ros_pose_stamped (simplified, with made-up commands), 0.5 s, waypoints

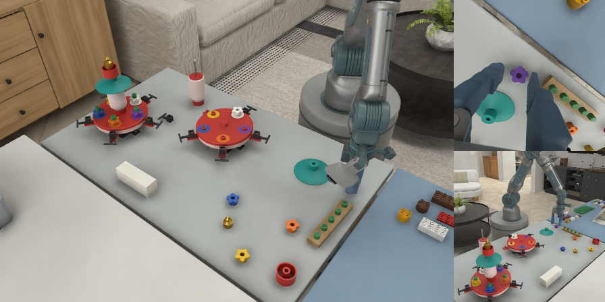R 408 209 785, 1 0 -100, 94 33 1, 46. Base. Camera 1216 465 1640, -56 -49 -67, -64 77 -3
pose: {position: {x: 0.4077, y: 0.2095, z: 0.7855}, orientation: {x: 0.579, y: 0.815, z: 0.002, w: 0.004}}
gripper: {position: 0.0462}
base: {forward: 0.0000, left: 0.0000, turn_left: 0.000}

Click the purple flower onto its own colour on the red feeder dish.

pose: {position: {x: 0.4053, y: 0.2085, z: 0.7662}, orientation: {x: 0.579, y: 0.815, z: 0.002, w: 0.004}}
base: {forward: 0.0001, left: 0.0001, turn_left: 0.000}
